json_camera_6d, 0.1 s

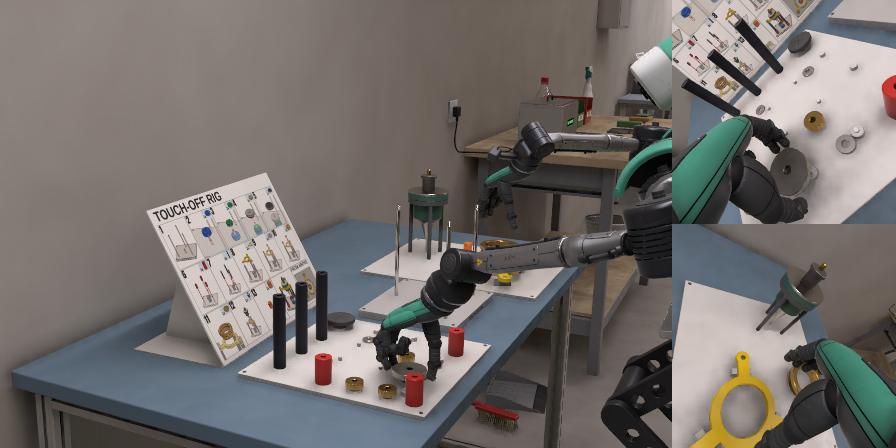R 371 -12 1958, 0 97 24, -47 -21 86, 96, tips 15 -12 123, 21 106 124, 4 106 125, -13 107 122, -28 104 102. L 123 235 1406, -1 97 23, 79 15 -60, 64, tips 15 -7 124, 24 -86 125, 6 -86 125, -10 -40 66, -22 -39 59. Base. Camera 587, 1 -97 -24
{"right": {"position": [0.371, -0.012, 1.958], "rotation": [-0.883, 0.110, -0.455, -0.468, -0.214, 0.857], "gripper": 0.096, "thumb": [0.015, -0.012, 0.123], "index": [0.021, 0.106, 0.124], "middle": [0.004, 0.106, 0.125], "ring": [-0.013, 0.107, 0.122], "little": [-0.028, 0.104, 0.102]}, "left": {"position": [0.123, 0.235, 1.406], "rotation": [0.614, -0.178, 0.769, 0.789, 0.148, -0.596], "gripper": 0.064, "thumb": [0.015, -0.007, 0.124], "index": [0.024, -0.086, 0.125], "middle": [0.006, -0.086, 0.125], "ring": [-0.010, -0.040, 0.066], "little": [-0.022, -0.039, 0.059]}, "base": [0.000, 0.000, 0.000]}

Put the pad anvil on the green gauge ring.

{"right": {"position": [0.371, -0.012, 1.958], "rotation": [-0.884, 0.110, -0.455, -0.468, -0.214, 0.857], "gripper": 0.096, "thumb": [0.015, -0.012, 0.123], "index": [0.021, 0.106, 0.124], "middle": [0.004, 0.106, 0.125], "ring": [-0.013, 0.107, 0.122], "little": [-0.028, 0.104, 0.102]}, "left": {"position": [0.124, 0.235, 1.406], "rotation": [0.614, -0.178, 0.769, 0.789, 0.148, -0.596], "gripper": 0.054, "thumb": [0.015, -0.012, 0.124], "index": [0.024, -0.081, 0.125], "middle": [0.006, -0.082, 0.125], "ring": [-0.010, -0.040, 0.066], "little": [-0.021, -0.039, 0.059]}, "base": [0.000, 0.000, 0.000]}
